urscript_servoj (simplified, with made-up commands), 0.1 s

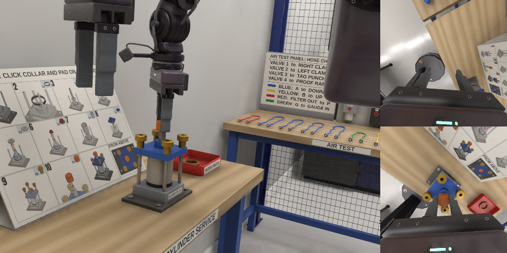R joints 108 19 -116 96 -68 15 120, 481 -65 167, 0 0 -100, 72 -69 0, 27. L joints 147 61 -132 127 -83 25 29, 378 276 292, 0 0 -100, 88 -48 0, 62. Torso joints 785. Base. Camera 26 678 358, 45 -87 -21, -88 -48 8
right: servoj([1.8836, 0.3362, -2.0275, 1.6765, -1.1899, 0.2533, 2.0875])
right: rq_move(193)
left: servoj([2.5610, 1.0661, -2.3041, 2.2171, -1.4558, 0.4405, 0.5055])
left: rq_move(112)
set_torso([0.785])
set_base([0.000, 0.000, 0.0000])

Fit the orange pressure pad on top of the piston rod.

right: servoj([1.8823, 0.3365, -2.0280, 1.6763, -1.1878, 0.2519, 2.0870])
right: rq_move(117)
set_base([0.000, 0.000, 0.0002])
